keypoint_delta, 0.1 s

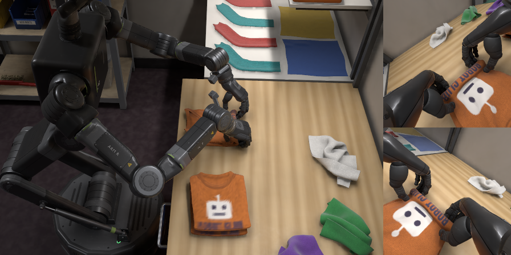R 150 1190 1045, -13 97 21, 97 8 24, 26, tips 15 24 124, 21 66 125, 4 65 125, -13 66 121, -27 66 109. L 153 1191 1167, -14 97 -20, -94 -7 32, 27, tips 15 -24 124, 21 -67 125, 4 -65 125, -12 -67 121, -28 -67 109. Base. Camera 2009, 0 74 68, 100 0 0

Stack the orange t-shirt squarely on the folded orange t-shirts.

R497503499508501502492500498t500504500i500495500m500495500r500495500l500495500 L497504501508501497492500503t500495500i500504500m500505500r500504500l500505500 B500500500
